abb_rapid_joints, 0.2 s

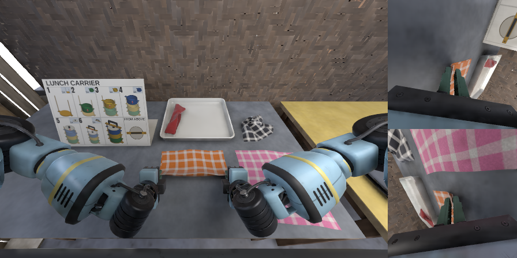R joints 114 31 -123 139 20 -92 31, 415 -131 832, 71 0 -71, -71 1 -71, 6. L joints 113 31 -123 139 19 -93 31, 415 134 831, 71 1 -70, 70 0 71, 9. Torso joints 399. Base. Head 0 46. Camera 198 0 1304, 70 0 -72, 0 -100 0
T_ROB_R: MoveAbsJ [113.9,30.7,-123.1,139.2,20.3,-92.4,31.2], vmax, fine, tool0;
T_ROB_R: g_MoveTo 6.4;
T_ROB_L: MoveAbsJ [113.2,31.3,-123.0,139.4,19.3,-93.3,30.6], vmax, fine, tool0;
T_ROB_L: g_MoveTo 9.3;
Set_torso [398.7];
Set_base [0.0,0.0,0.0];
Set_head [0.1,45.8];

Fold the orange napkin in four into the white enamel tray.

T_ROB_R: MoveAbsJ [113.7,30.5,-123.1,140.0,20.2,-93.4,31.6], vmax, fine, tool0;
T_ROB_R: g_MoveTo 21.3;
T_ROB_L: MoveAbsJ [112.9,31.1,-122.8,140.4,19.4,-94.5,31.1], vmax, fine, tool0;
T_ROB_L: g_MoveTo 21.3;
